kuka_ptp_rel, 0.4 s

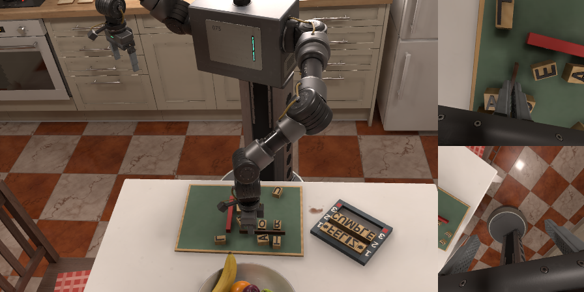R joints 156 42 -125 129 -72 44 -171, 371 -301 1192, 0 0 -100, -34 -94 0, 110. L joints 91 24 -126 79 -55 7 -100, 578 258 792, 0 0 -100, -93 -38 0, 5. Torso joints 733. Camera 1389 721 1999, -62 -42 -66, -48 87 -10

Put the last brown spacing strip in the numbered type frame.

R: PTP_REL {A1 -0.02, A2 -0.11, A3 0.06, A4 -0.02, A5 0.04, A6 0.04, A7 0.10}
L: PTP_REL {A1 2.60, A2 3.37, A3 1.59, A4 4.51, A5 -2.55, A6 -0.65, A7 5.32}
L: GRIP(0.9)
